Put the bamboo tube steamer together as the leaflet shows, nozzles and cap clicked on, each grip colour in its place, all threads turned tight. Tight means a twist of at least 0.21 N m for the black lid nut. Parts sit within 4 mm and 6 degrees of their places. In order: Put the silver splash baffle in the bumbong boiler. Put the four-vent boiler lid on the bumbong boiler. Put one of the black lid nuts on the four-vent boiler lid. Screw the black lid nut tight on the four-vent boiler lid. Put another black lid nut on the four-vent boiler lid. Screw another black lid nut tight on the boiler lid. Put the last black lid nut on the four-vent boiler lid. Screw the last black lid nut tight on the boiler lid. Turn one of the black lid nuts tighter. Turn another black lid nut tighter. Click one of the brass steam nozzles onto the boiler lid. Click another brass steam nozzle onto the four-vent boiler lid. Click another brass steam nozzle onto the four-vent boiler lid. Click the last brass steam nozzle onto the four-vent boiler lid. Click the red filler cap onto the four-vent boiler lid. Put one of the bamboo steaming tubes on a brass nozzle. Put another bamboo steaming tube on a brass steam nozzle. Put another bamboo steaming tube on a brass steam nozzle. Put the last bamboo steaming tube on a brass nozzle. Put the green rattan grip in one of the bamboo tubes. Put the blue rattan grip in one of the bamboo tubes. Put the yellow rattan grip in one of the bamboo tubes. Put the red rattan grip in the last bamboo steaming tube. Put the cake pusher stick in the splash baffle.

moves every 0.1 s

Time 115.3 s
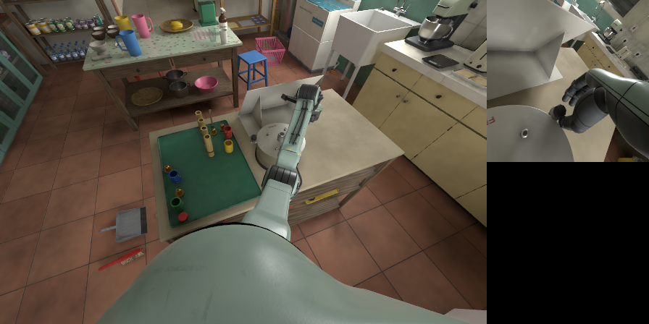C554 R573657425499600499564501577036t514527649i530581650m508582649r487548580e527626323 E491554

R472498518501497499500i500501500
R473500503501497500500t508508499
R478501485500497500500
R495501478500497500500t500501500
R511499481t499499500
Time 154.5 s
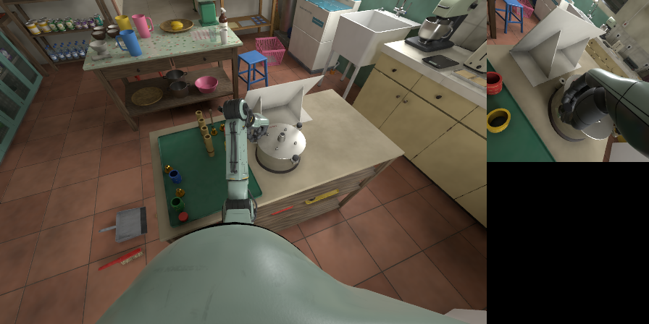C554 R512657402500600500573500569017t516539648i531574649m507575650r487552567e496648306 E491554

R501499499500504500500
Rt513532487
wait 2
Rt507517496i499493498m500491497
Rt499500500i500499500m500499500
Rt500499500i500501500m500501500
hold
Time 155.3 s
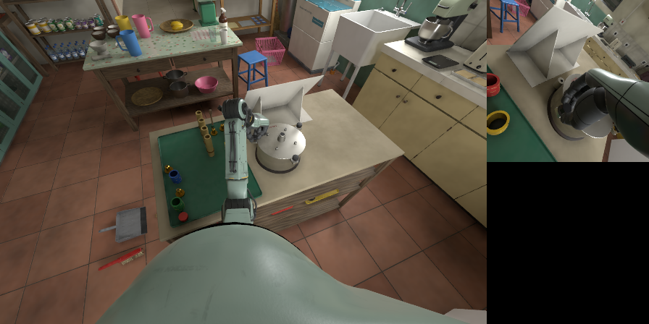C554 R513657402500600501574499567020t515536649i532575650m507575650r487552567e495648307 E491554

Rt501500500i499501500m500501500
Rm500501500
Rt501496500i500505500m500505500r500500501
Rt502492500i500509500m500507500r500498505
Rt503493500i500509500m501505500r500499506
Rt503497500i500503500r500499506
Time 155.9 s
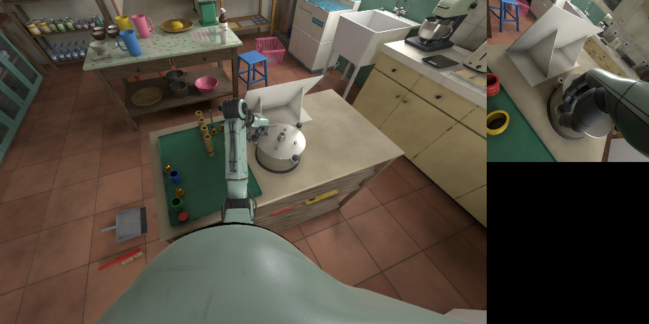C554 R513657402500600500575500567035t518529649i531584650m507582650r487551572e495648307 E491554

Ri500499500r500499506
Ri500497500r500498505
R500500500500493500500r500498504
R500500500500480500500
R500500500500472500500
